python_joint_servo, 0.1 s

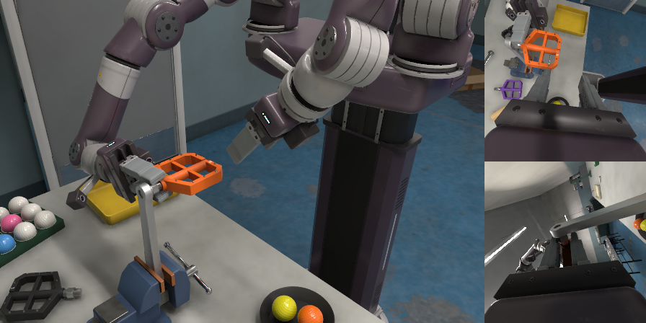R joints 2 86 15 50 -88 -99 -49, 530 18 252, -2 99 15, -20 15 -97, 24. L joints 10 25 23 107 56 50 34, 413 105 314, 0 -64 -77, -100 0 0, 55. Torso joints 847. Base. Camera 816 495 614, -60 -62 -51, -72 69 1
right.servo_j([0.029, 1.498, 0.256, 0.874, -1.536, -1.727, -0.850])
right.gripper.move(0.024)
left.servo_j([0.166, 0.428, 0.403, 1.866, 0.984, 0.866, 0.587])
left.gripper.move(0.055)
torso.move(0.847)
base.move(0.000, 0.000, 0.000)

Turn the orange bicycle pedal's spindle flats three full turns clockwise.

right.servo_j([0.014, 1.647, 0.205, 0.767, -1.420, -1.847, -0.775])
right.gripper.move(0.000)
left.servo_j([0.166, 0.431, 0.402, 1.866, 0.983, 0.866, 0.588])
